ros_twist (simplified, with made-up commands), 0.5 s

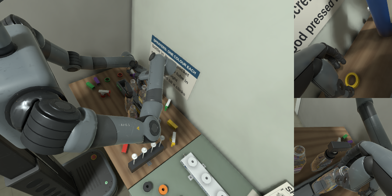R 536 29 222, 3 1 -100, -50 87 -1, 18, tips 17 30 123, 25 64 125, 6 66 125, -14 59 121. L 666 223 56, 2 -1 -100, -87 49 -2, 57, tips 16 -10 123, 27 -84 125, 6 -84 125, -16 -84 121. Base. Camera 125 -472 907, 43 48 -77, 81 -57 9

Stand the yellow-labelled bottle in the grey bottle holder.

right_twist: {linear: {x: -0.002, y: 0.002, z: -0.014}, angular: {x: 0.00, y: 0.00, z: 0.00}}
right_gripper: {position: 0.003}
right_thumb: {thumb_x: 0.000, thumb_y: 0.000, thumb_z: 0.000}
right_index: {index_x: 0.000, index_y: 0.000, index_z: 0.000}
right_middle: {middle_x: 0.000, middle_y: 0.000, middle_z: 0.000}
right_ring: {ring_x: 0.000, ring_y: 0.000, ring_z: 0.000}
left_twist: {linear: {x: 0.000, y: 0.000, z: 0.000}, angular: {x: 0.00, y: 0.00, z: 0.00}}
left_gripper: {position: 0.058}
left_thumb: {thumb_x: 0.000, thumb_y: 0.000, thumb_z: 0.000}
left_index: {index_x: 0.000, index_y: 0.000, index_z: 0.000}
left_middle: {middle_x: 0.000, middle_y: 0.000, middle_z: 0.000}
left_ring: {ring_x: 0.000, ring_y: 0.000, ring_z: 0.000}
cmd_vel: {linear: {x: 0.000, y: 0.000}, angular: {z: 0.000}}
